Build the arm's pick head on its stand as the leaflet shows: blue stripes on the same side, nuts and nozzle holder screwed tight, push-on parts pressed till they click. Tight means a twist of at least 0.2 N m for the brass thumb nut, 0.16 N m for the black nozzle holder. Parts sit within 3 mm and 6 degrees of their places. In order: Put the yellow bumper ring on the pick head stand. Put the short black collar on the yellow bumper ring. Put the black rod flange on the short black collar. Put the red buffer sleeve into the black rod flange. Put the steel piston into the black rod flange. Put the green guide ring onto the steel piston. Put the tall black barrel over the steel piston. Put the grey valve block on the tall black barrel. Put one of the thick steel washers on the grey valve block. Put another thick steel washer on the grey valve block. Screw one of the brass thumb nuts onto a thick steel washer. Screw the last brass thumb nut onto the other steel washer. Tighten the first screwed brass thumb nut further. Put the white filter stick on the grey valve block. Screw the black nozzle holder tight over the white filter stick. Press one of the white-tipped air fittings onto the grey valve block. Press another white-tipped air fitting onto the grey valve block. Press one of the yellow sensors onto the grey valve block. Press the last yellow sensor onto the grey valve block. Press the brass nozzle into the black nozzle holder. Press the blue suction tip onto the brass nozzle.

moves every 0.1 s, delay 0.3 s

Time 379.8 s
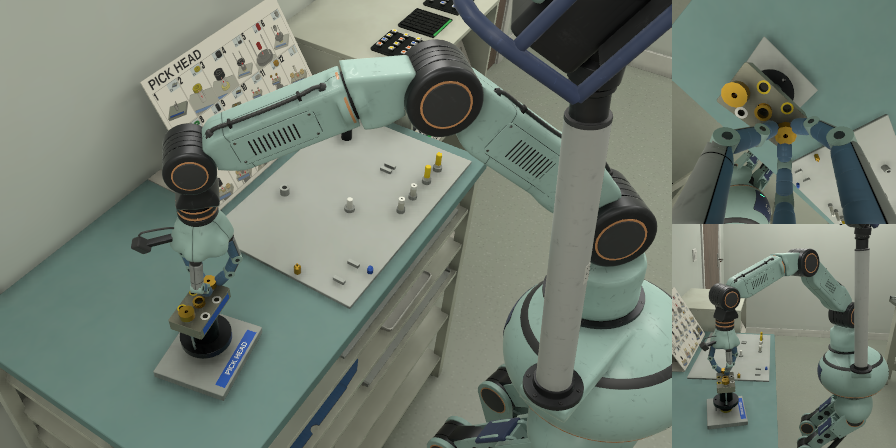C545 R452721437499600500515500599017t500484646i517508646m487508645e537637451

Rt502515492
Rt502515492
R500498500500502500500t502515492
R500498500500506500500t502515492i471496484
R500499501500510500500t502515492
R500499501500511500500t502515492
R500498501500512500500t502515492
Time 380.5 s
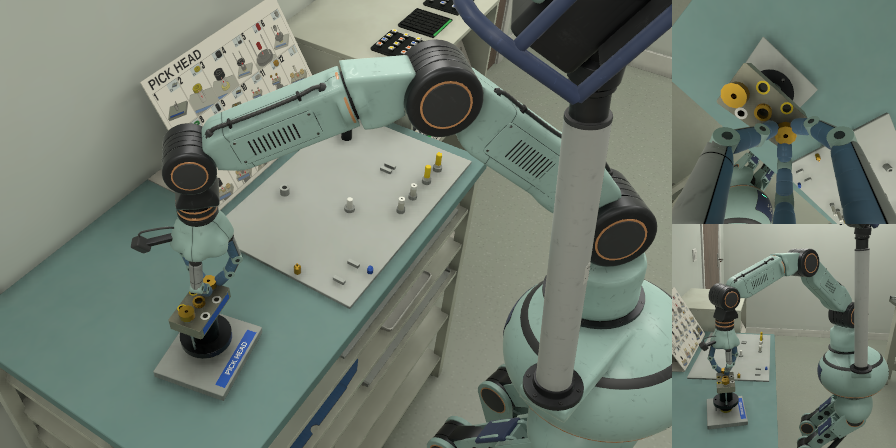C545 R452721437500600500518500598017t500484646i517508646m487508645e536637451

R501498500500512500500t502515492
R501498500500511500500t502515492
Rt502515492
R500498501500503500500t502515492
